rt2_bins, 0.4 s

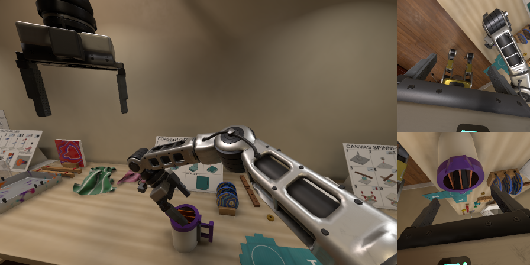R 480 -158 147, -29 -56 -78, 90 -44 -1, 110. L 445 41 474, 0 0 -100, 0 -100 0, 110. Base. Camera 124 -40 489, 88 -42 -24, -43 -90 0

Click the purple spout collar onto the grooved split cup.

0 91 121 164 127 128 129 1 128 128 128 128 128 128 0 128 128 128
